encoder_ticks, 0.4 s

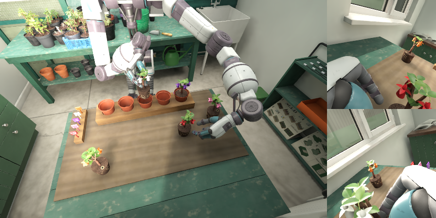R joints 31 4 -57 128 -35 -106 113, 532 127 215, 63 45 -63, 58 -82 -1, 0, tips 23 43 153, 25 69 154, 9 56 78. L joints 63 49 -54 50 128 -77 -29, 732 412 102, -38 -66 -64, -87 49 1, 22, tips 21 -28 153, 22 -87 155, 9 -54 93. Torso joints 559. Base. Camera 1141 252 733, -64 -2 -76, -1 100 -1
2401,2088,1403,3505,1652,840,3329,0,23,43,153,25,69,154,9,56,78,2768,2610,1429,2614,3508,1171,1714,22,21,-28,153,22,-87,155,9,-54,93,559,0,0,2048

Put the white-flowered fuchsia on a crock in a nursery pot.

2374,2099,1387,3488,1627,855,3354,0,24,51,151,26,61,152,9,56,78,2768,2612,1430,2617,3508,1172,1715,22,21,-28,153,22,-87,155,9,-55,93,559,0,0,2048
